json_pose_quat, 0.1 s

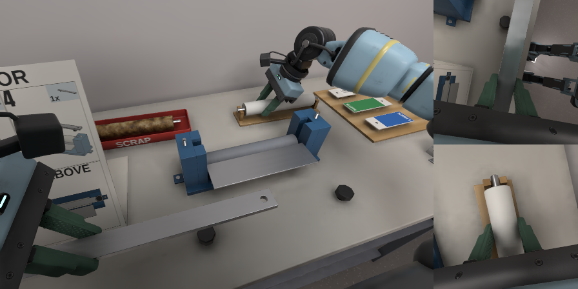R 667 -307 37, 25 34 -91, 97 -4 25, 39. L 328 98 142, 0 -34 -94, -100 0 0, 27. Base. Head -16 45. Camera 206 -23 391, 68 -20 -70, -28 -96 0
{"right": {"position": [0.667, -0.307, 0.037], "rotation": [0.033, -0.687, -0.694, -0.213], "gripper": 0.039}, "left": {"position": [0.328, 0.098, 0.142], "rotation": [0.121, 0.698, -0.695, 0.123], "gripper": 0.027}, "base": [0.000, 0.000, 0.000], "head": [-0.288, 0.781]}

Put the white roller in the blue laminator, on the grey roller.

{"right": {"position": [0.667, -0.306, 0.045], "gripper": 0.000}, "left": {"rotation": [0.123, 0.697, -0.695, 0.125], "gripper": 0.000}, "head": [-0.287, 0.780]}
